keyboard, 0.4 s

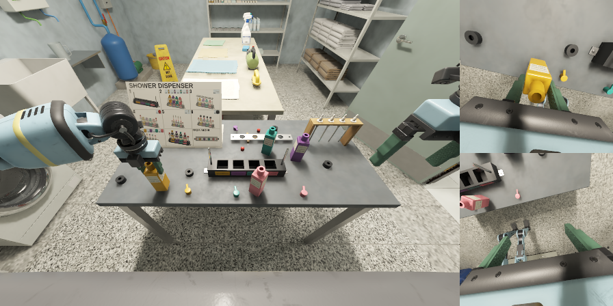R 363 241 200, 0 100 0, 100 0 0, 110. L -263 428 306, 1 100 1, 100 -1 2, 43. Base. Head 0 48. Camera 1335, 0 74 67, 100 0 0

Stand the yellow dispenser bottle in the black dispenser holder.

L> d57 r66 w21 e1 x5
